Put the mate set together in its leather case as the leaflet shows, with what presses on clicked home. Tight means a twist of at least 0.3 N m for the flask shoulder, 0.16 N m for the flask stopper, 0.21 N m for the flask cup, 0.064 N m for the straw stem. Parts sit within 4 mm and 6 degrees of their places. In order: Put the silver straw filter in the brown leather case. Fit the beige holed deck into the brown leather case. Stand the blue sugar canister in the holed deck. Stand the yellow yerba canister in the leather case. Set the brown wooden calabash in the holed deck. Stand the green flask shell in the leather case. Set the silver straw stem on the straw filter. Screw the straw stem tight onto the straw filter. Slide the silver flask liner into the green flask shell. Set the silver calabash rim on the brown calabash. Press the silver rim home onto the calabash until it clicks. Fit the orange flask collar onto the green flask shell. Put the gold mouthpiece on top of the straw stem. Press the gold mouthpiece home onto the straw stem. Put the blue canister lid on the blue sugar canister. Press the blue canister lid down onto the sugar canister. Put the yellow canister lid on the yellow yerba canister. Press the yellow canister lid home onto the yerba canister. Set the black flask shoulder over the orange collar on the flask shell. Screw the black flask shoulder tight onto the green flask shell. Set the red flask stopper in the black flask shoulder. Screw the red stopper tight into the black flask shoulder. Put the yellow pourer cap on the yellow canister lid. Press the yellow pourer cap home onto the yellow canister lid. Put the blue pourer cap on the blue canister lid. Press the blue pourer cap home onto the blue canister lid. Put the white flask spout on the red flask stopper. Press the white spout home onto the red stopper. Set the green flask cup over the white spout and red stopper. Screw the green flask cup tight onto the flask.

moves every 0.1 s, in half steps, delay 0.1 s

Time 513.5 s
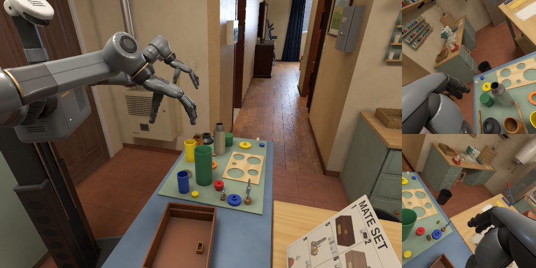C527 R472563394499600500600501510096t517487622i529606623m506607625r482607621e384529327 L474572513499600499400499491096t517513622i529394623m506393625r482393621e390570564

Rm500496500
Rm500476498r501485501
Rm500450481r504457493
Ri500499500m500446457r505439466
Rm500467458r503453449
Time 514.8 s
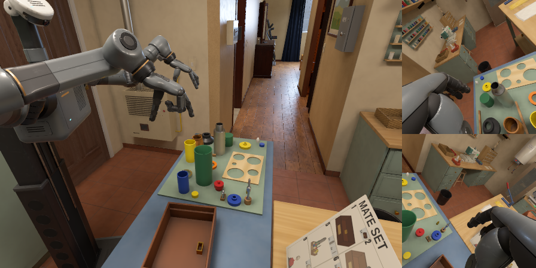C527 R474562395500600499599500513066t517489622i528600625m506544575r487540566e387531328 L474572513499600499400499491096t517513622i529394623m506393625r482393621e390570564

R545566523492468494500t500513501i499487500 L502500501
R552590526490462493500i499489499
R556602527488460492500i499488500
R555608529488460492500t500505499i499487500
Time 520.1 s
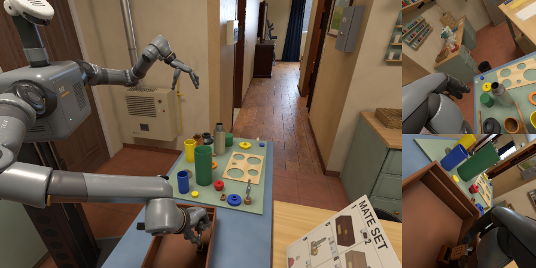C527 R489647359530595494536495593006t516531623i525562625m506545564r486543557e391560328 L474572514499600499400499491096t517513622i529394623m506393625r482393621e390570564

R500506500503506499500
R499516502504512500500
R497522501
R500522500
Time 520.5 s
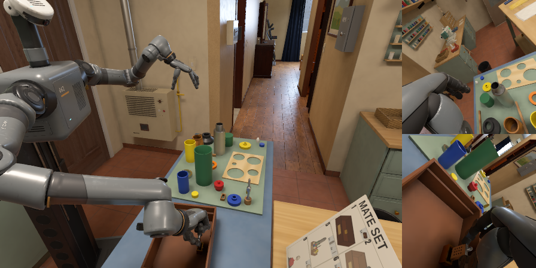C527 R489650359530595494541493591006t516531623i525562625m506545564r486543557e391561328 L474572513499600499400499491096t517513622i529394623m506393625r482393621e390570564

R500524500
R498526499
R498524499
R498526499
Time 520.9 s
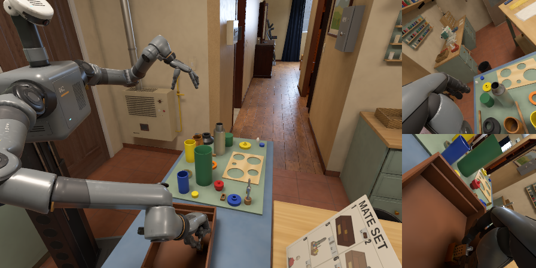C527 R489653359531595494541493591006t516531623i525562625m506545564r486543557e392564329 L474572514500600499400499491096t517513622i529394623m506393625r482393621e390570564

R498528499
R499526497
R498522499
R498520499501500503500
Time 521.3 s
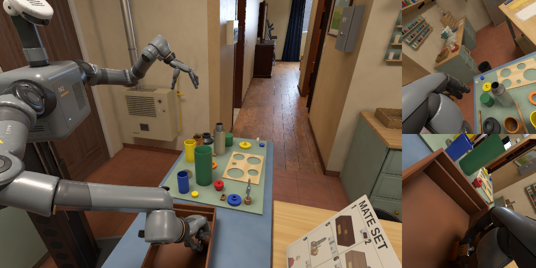C527 R490655359531595494541493591006t515531623i525562624m506545564r486543557e392566330 L473572514500600499400500491096t517513622i529394623m506393625r482393621e390570564

hold
Rt507518495
hold
hold
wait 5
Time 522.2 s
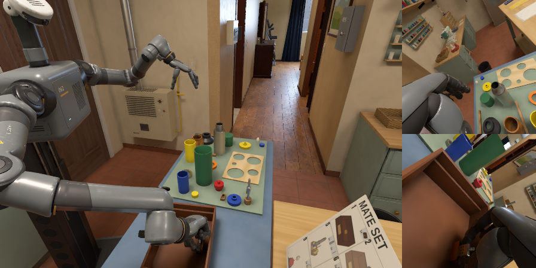C527 R489656359531595494541492591007t516530623i525561624m506545564r486543557e392567330 L473572514500600499400500491096t517513622i529394623m506393625r482393621e390570564

hold
hold
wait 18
R499506497t506517495i499484494
R499498497t503508498i499493498
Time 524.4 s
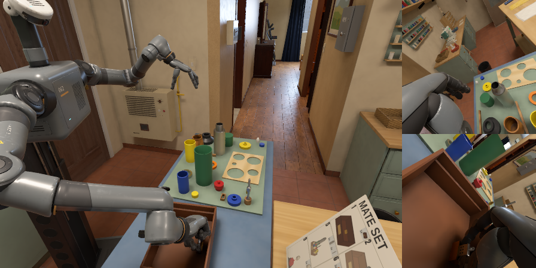C527 R489655359531595494541492591007t516530623i525561624m506545564r486543557e392566330 L473572514500600499400500491096t517513622i529394623m506393625r482393621e390570564

R499496497t499500500i500501500
Rt499499500
Rt500498500i500501500
R500494500t500498500i500501500
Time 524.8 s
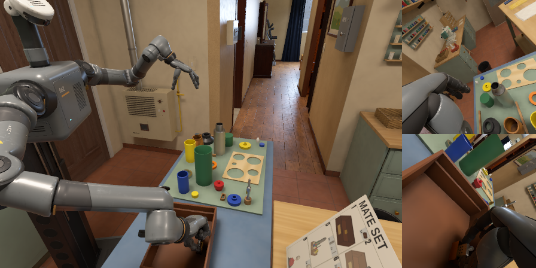C527 R489655359530595494541493591009t516529623i525564625m506545564r486543557e392566329 L474572513499600499400499491096t517513622i529394623m506393625r482393621e390570564

R502478501t500496500i500503500
R501454498500502500500t501494500i501506500m500499505r500498504e498462490
R500418491501508507500m500500506r500497506
R500394487504514515500m500500506r500498507
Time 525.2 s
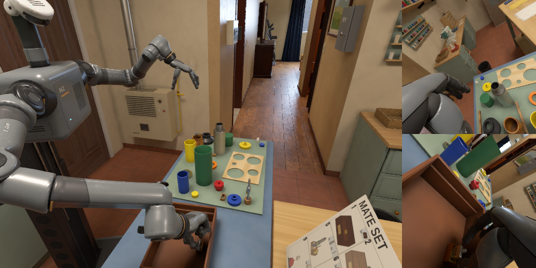C527 R489648358529595494542493590016t517523623i525568625m506544566r487542559e391558327 L474572513499600499400499491096t517513622i529394623m506393625r482393621e390570564

R498408486504516515500i500502500m500500506r500499505
R499438488504512511500r500500504
R501470494502506505500m500500503
Rm500500502
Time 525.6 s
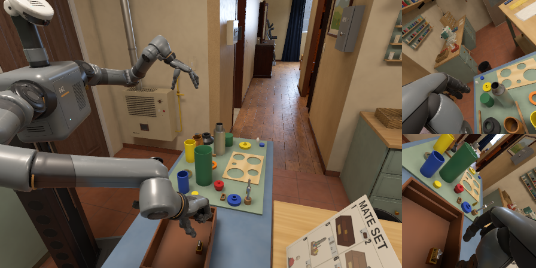C527 R489630356520598494552495585019t517522623i526571625m506544573r487540566e389549326 L474572514499600499400499491096t517513622i529394623m506393625r482393621e391570564

hold
hold
hold
B501500505
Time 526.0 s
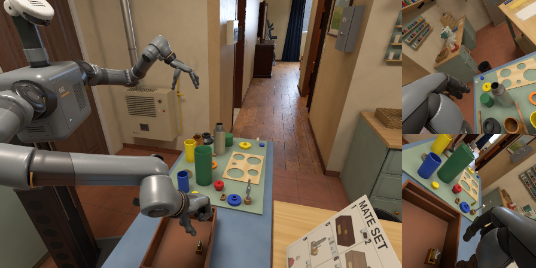C527 R489630355519598494552495585020t517522623i526571625m506544575r487540566e389549326 L474572513499600499400499491096t517513622i529394623m506393625r482393621e390570564

B503500514
B506500525
R503500503 L503502503 B508500534
L502502505 B510500543
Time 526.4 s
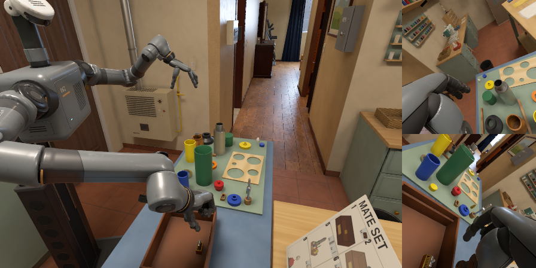C527 R495630363520598495547495588020t517522623i526571625m506544575r487540566e399549330 L472572520500600499401499486096t517513622i529394623m506393625r482393621e385570567

R502500505 B512501551
L498500504 B514501558
B515501563
B516501567
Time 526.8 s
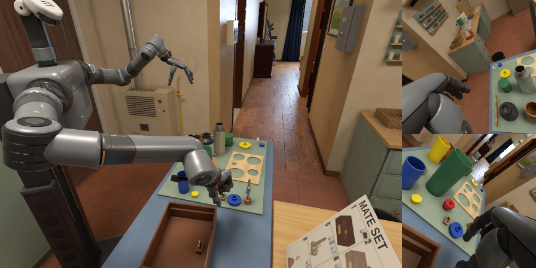C527 R512630391520598498533495594020t517522623i526571625m506544575r487540566e424549343 L464572542500600499405499470096t517513622i529394623m506393625r482393621e369570575

R501500503 L499500502 B517501573
B518501577
B519502579
B520502580
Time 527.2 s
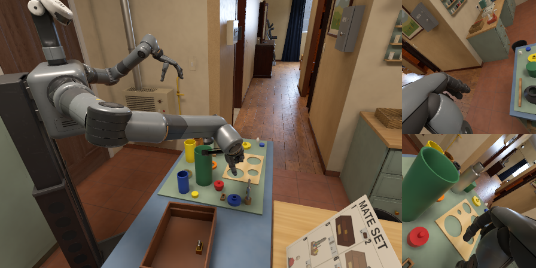C527 R528630433520598503510495599020t517522623i526571625m506544575r487540566e454550368 L447572570500600499414499450096t517513622i529394623m506393625r482393621e347570580

B519502579
B518502577
B518502574
B517501570
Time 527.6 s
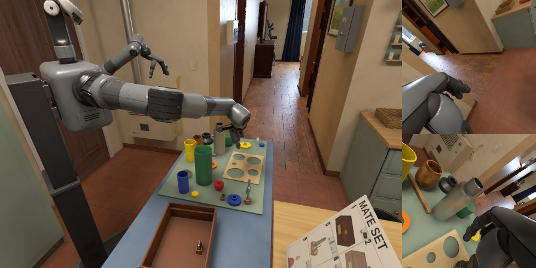C527 R534630482519598507486495599020t517522623i526571625m506544575r487540566e478550400 L422572595500600499429499430096t517513622i529394623m506393625r482393621e323570580

L498500499 B516501565
B515501560
R499498497 B513501554
B511501546
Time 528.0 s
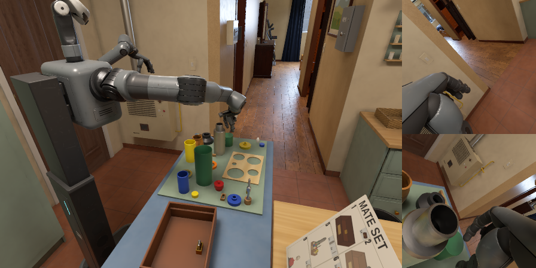C527 R530630522517598511467495594020t517522623i526571625m506544575r487540566e491549428 L398572610500600499444499417096t517513622i529394623m506393625r482393621e305570576

R500498496 B509501538
L502498496 B507501529
R502500496 B504501519
B502501510
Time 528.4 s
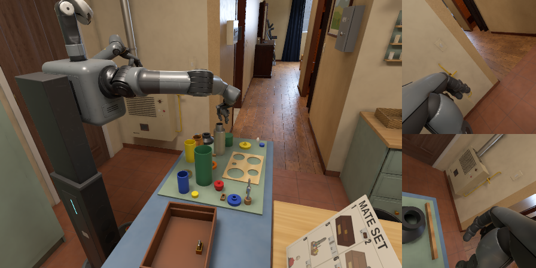C527 R525630541516598513457495590020t517522623i526571625m506544575r487540566e495549441 L385572616500600499452499412096t517513622i529394623m506393625r482393621e297570573

R502500495 L503498497 B504501505
B512501506
B525501511
R500504509 B537501515
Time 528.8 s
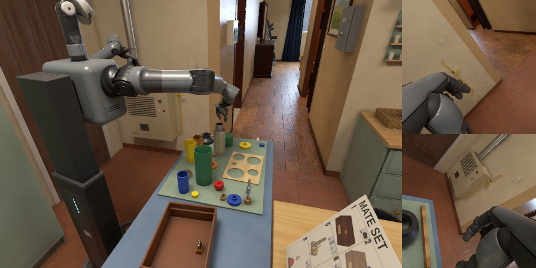C527 R524629548515598514454495589020t517522623i526571625m506544575r487540566e498549451 L382571618500600500455500410096t517513622i529394623m506393625r482393621e296570576

B547501517
B554501520
R502502505 L500502504 B558501523
B559501524
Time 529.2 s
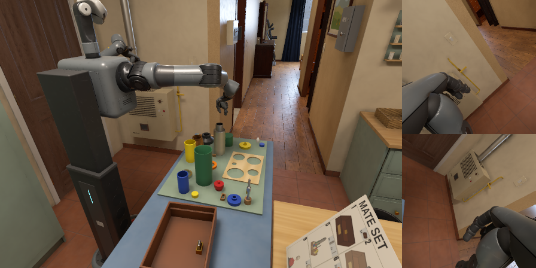C527 R528630580514598514449495586020t517522623i526571625m506544575r487540566e509549481 L381572641500600499461499408096t517513622i529394623m506393625r482393621e298570592

B556501523
B550501522
B542501518
R498498495500500500500 L500498496 B531500513
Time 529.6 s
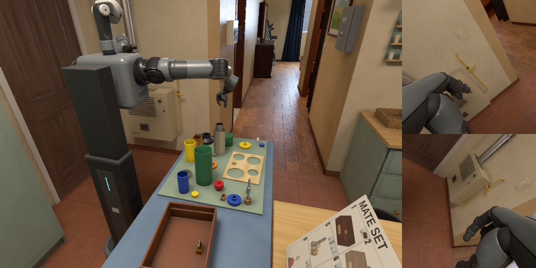C527 R529630613513598515442495582020t517522623i526571625m506544575r487540566e517549512 L379573663500600499468499405096t517513622i529394623m506393625r482393621e299570607

L500496491 B518500507
B506500501
B500500494
B498500485
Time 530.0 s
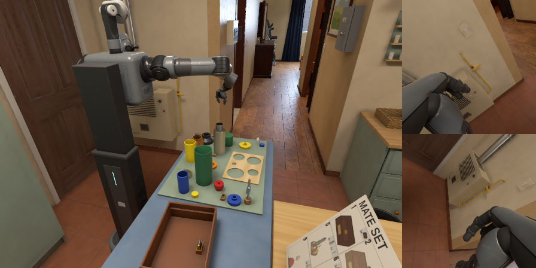C527 R530631621513598515441496581020t517522623i526571625m506544575r487540566e518549517 L379573670500600499469499405096t517513622i529394623m506393625r482393621e301570612

B498500474
R504502502 B498500463
L505502504 B498500453
L505500498 B497500444
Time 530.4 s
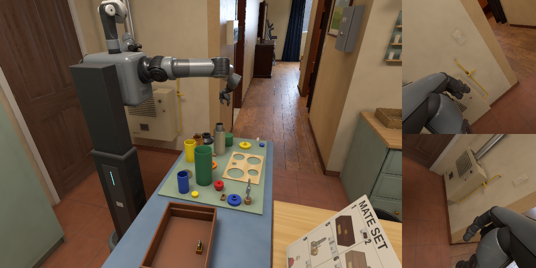C527 R539630606515598514449496586020t517522623i526571625m506544575r487540566e517549501 L392572668501600499461499408096t517513622i529394623m506393625r482393621e311570620

R501498494 B497500437
L501496494 B497500431
B496500427
B496500424
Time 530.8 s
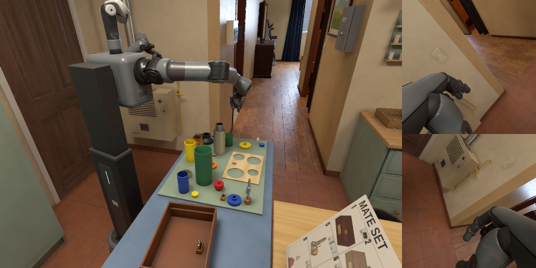C527 R553630572517598511467495594020t517522623i526571625m506544575r487540566e510549473 L422572662500600499443499418096t517513622i529394623m506393625r482393621e333570632

R500500500 B496500423
B496500422
B496500423
B497500426
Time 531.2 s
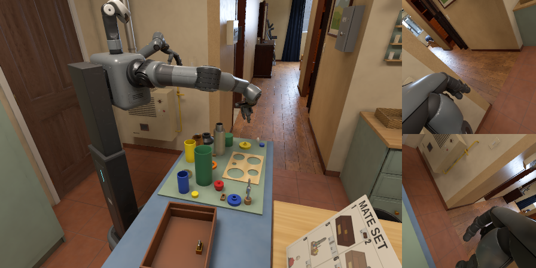C527 R560630535519598507488495599020t517522623i526571625m506544575r487540566e500549450 L451572650500600499427499431096t517513622i529394623m506393625r482393621e354570638

B497500431
R499500502 B497500437
B497500444
B497500452
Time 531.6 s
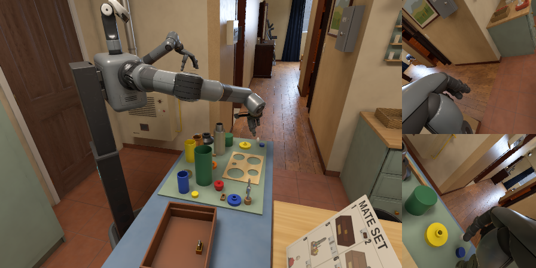C527 R559630492520598503511495599020t517522623i526571625m506544575r487540566e478549422 L480572630500600499413499450096t517513622i529394623m506393625r482393621e385570641

R499498502 B498500461
B499500471
R500500504 L498500504 B499500481
hold
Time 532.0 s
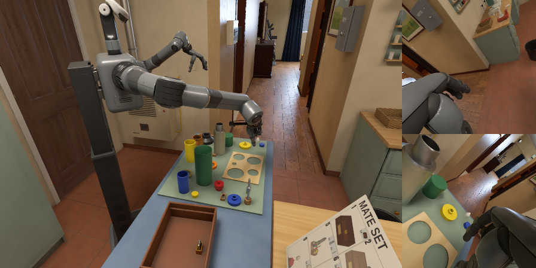C527 R554630472520598500522495597020t517522623i526571625m506544575r487540566e468549413 L491572618500600499408499460096t517513622i529394623m506393625r482393621e397570640

R500500504 L498502505
hold
hold
hold
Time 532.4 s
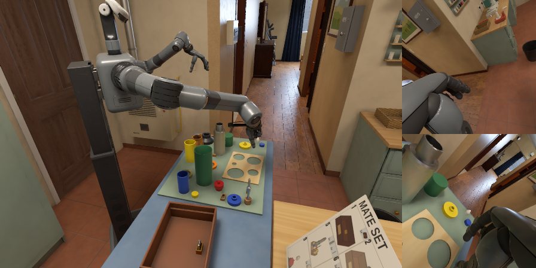C527 R554630472520598500523495597020t517522623i526571625m506544575r487540566e468549413 L491572618500600499408499461096t517513622i529394623m506393625r482393621e396570640

hold
hold
Rt500498501i500503501
Rt499488502i501514502
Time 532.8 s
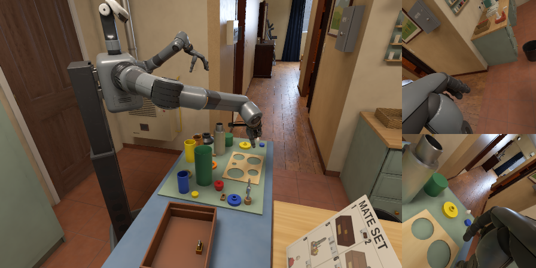C527 R554630472520598500523495597020t517521623i526571625m506544575r487540566e468549413 L491572618500600499408499461096t517513622i529394623m506393625r482393621e396570640

Rt500477501i503525501
Rt500472498i502528498
Rt501478497i502519497
Rt500487497
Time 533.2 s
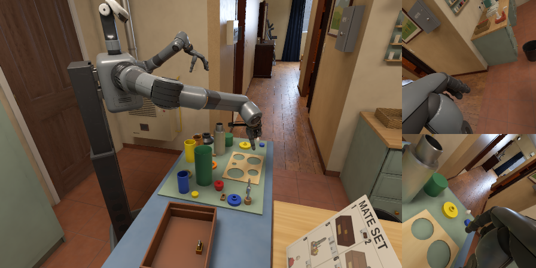C527 R554630472520598500523495597060t517495624i528600625m506544575r487540566e468549413 L491572618500600499408499461096t517513622i529394623m506393625r482393621e396570640

hold
hold
R501516494500506504500t500501500i499495501
R504538486501512512500t500507502i499489501
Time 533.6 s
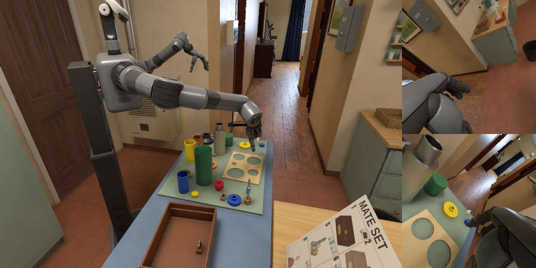C527 R554630472520598500523495597071t517487622i529605624m506544575r487540566e468550413 L491572618500600499408499461096t517513622i529394623m506393625r482393621e396570640

R506578476502522521500t500512502i499485500
R508608468504528526500t500514500i499488496
R507600475503522521500t500512496i499488489
R505570485500514513500t500510490i499490485
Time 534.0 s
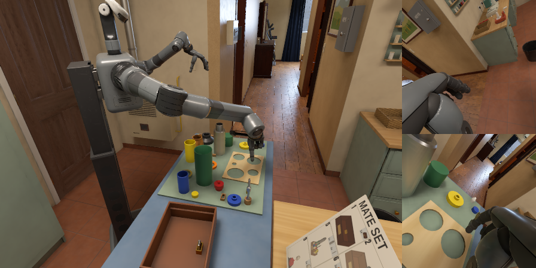C527 R555649466504600500540498592047t517501623i527586622m506544575r487540566e472562418 L491572618500600499408499461096t517513622i529394623m506393625r482393621e396570640

R501534494500508504500t500511485i500497493
Rt500504493i500498495
R498498499t500504494
Rt500502501i500496498
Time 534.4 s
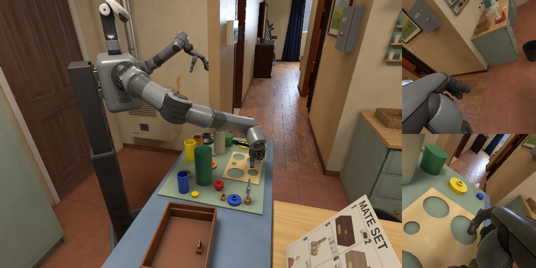C527 R555655465500600501544499590033t517512611i527579610m506544575r487540566e473565419 L491572618500600499408499461096t517513622i529394623m506393625r482393621e396570640

R500504500t500502497i500500499
R500518500499500502500
R500534500e509514515
R500536500
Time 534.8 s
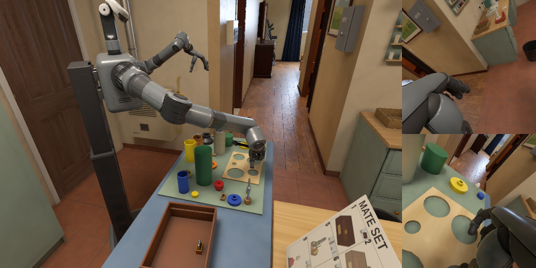C527 R555658465499600500544500590030t517514608i527578609m506544575r487540566e474567421 L491572618500600499408499461096t517513622i529394623m506393625r482393621e396570640

R500528500t500503499i500497500
R499518497498500499500t500505499i499495500
R500506500t500505500
Rt500504500i499495500
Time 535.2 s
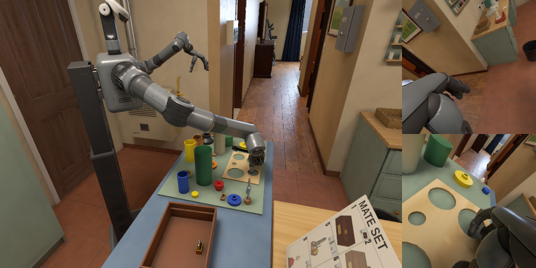C527 R556663465500600500544500590025t517518607i527575609m506544575r487540566e475569423 L491572618500600499408499461096t517513622i529394623m506393625r482393621e396570640

R500502500t500503500i499495500
Ri499495500
Ri500496499
Rt501513497i499487495m500500497r500500498
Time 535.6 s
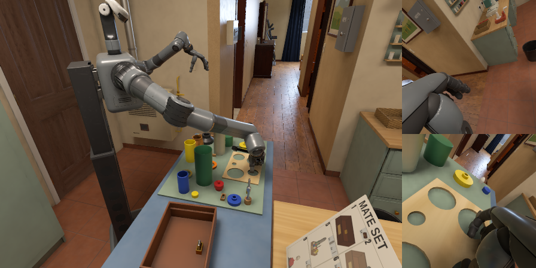C527 R556663465500600500544500590020t517520607i526570609m506544575r487540566e475570423 L491572618500600499408499461096t517513622i529394623m506393625r482393621e396570640

Rt502523492i498479489r500500497
Rt503526490i498477487m500500497
R500500500t504528489i498475486m500500497r500500497
R500494500m500500497r500500497
R500486500m500500497
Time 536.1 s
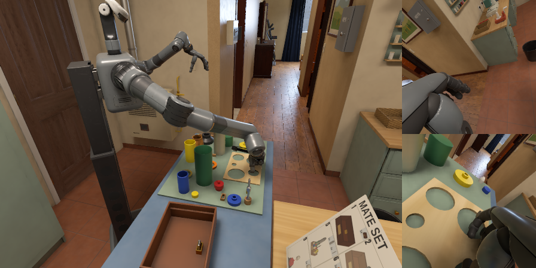C527 R555663465500600500544501590019t515522608i526570609m506544570r487541562e475569423 L491572618500600499408499461096t517513622i529394623m506393625r482393621e396570640

R500474500t506528488m500500497r500500497
R500466500
R500464500i498475485m500500497r500501497
R499466502
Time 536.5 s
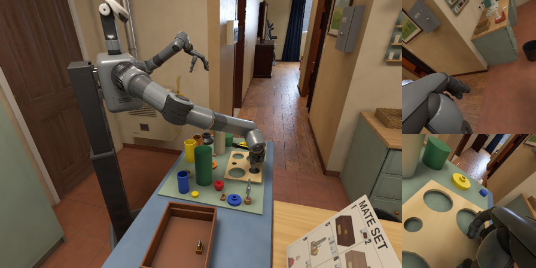C527 R556658464500600500544500590018t514522608i526569609m506544567r487541559e474565420 L491572618500600499408499461096t517513622i529394623m506393625r482393621e396570640

R500474500t507528487m500500497
R500486500m500501498r500501499
R500494500
hold
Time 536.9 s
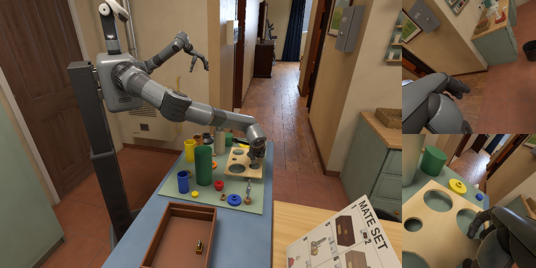C527 R556653465500600500544500590018t515522608i526570609m506545564r487542557e473563419 L491572618500600499408499461096t517513622i529394623m506393625r482393621e396570640

hold
R497480497
R494458493500504500500
R489442482500528500500
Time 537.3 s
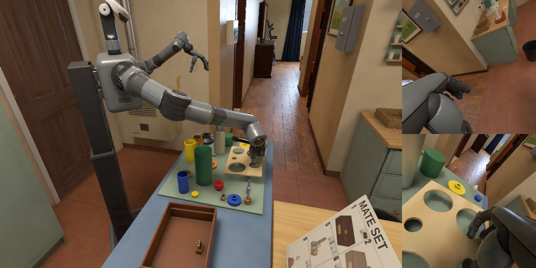C527 R555649464500600499545501589019t515522608i526570609m506545564r486542557e472560417 L492572618500600499408499461096t517513622i529394623m506393625r482393621e396570640

R482434472500554500500
R480438471500560500500
R481448474502554501500
R483456475502550501500
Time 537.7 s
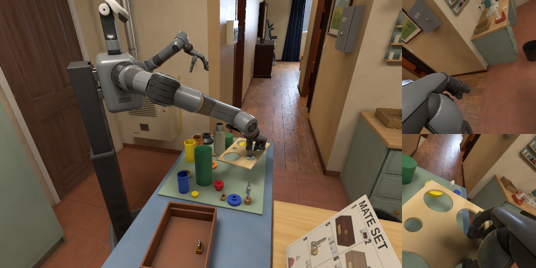C527 R551636458499600499577501564019t515522608i526570609m506545564r486542557e464543410 L491572618500600499408499461096t517513622i529394623m506393625r482393621e396570640

R483458475502552501500
R483456475502554501500
R484450473502554501500
R479444469500562500500
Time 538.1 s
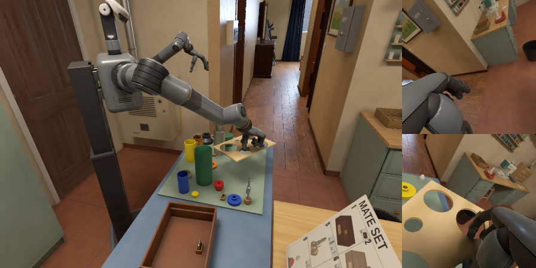C527 R547626452499600500596501529019t515522608i526570609m506545564r486542557e456533407 L492572618500600499408499461096t517513622i529394623m506393625r482393621e396570640

R475436462501572498500
R474432460501576498500
R476436461502576501500
R479450464502574501500t508528486
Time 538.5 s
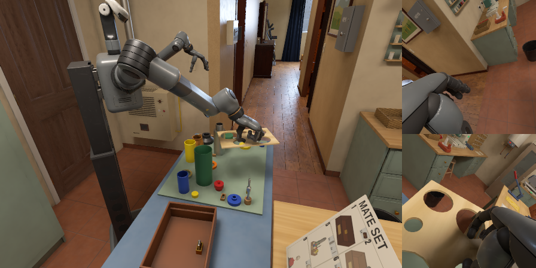C527 R542612443500600500596500473019t515522608i526570609m506545564r486542557e449521408 L491572618500600499408499461096t517513622i529394623m506393625r482393621e396570640

R481468469499568502500
R486492478499542502500
R493510490
R497514497
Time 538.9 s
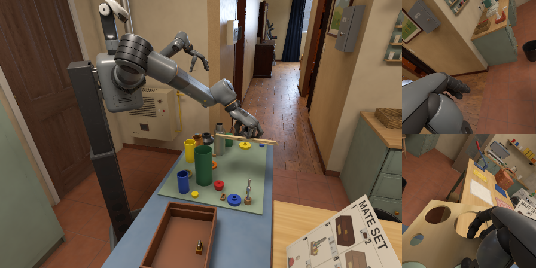C527 R539609438500600500583500444019t517522609i526570610m506545564r486542557e448520409 L491572618500600499408499461096t517513622i529394623m506393625r482393621e396570640

R498506499
hold
hold
R500498500500502500500
B500500494
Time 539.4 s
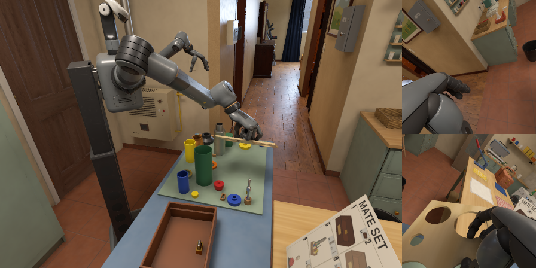C527 R538610438499600500583501444019t517522609i526570610m506545564r486542557e449520409 L491572618500600499408499461096t517513622i529394623m506393625r482393621e396570640

B499500481
L501500498 B498500464
R498500495 B498500450
B498500441
